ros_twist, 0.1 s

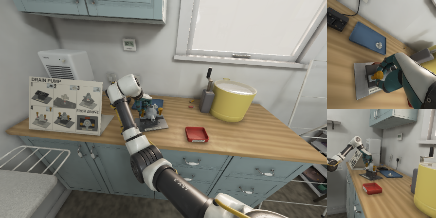R 644 -251 126, 0 0 -100, 60 -80 0, 20, tips 14 29 124, 24 65 125, 6 63 124, -10 40 61, -21 40 55. Base. Head -32 28. Camera 121 -50 504, 69 -46 -55, -53 -85 5

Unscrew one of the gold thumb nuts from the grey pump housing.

twist: {linear: {x: 0.003, y: -0.005, z: 0.000}, angular: {x: -0.01, y: 0.00, z: 1.99}}
gripper: {position: 0.005}
thumb: {thumb_x: 0.000, thumb_y: 0.000, thumb_z: 0.000}
index: {index_x: 0.000, index_y: -0.015, index_z: -0.005}
middle: {middle_x: 0.000, middle_y: -0.012, middle_z: -0.009}
ring: {ring_x: 0.000, ring_y: 0.000, ring_z: 0.000}
little: {little_x: -0.006, little_y: -0.001, little_z: -0.016}
cmd_vel: {linear: {x: 0.000, y: 0.000}, angular: {z: 0.00}}
head: {pan: 0.00, tilt: 0.00}
